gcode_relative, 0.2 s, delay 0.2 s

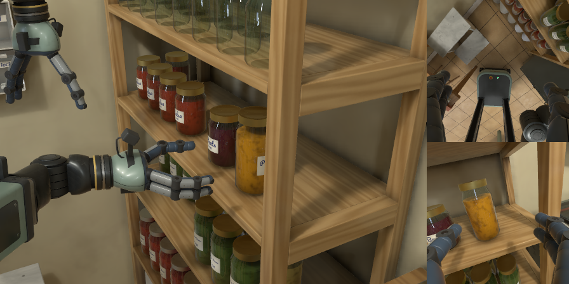R 601 -330 99, 55 -83 -7, -83 -54 -15, 103, tips 0 -61 146, 12 60 147, -12 60 147. L 620 -24 190, 0 0 -100, 0 -100 0, 126, tips 0 75 145, 12 -74 147, -12 -74 147. Camera -93 -580 496, 86 27 -43, 29 -96 -1

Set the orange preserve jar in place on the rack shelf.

T1 G91 G1 X8.4 Y-0.9 Z-1.7 A-2.1 B1.1 C2.1 S106.6
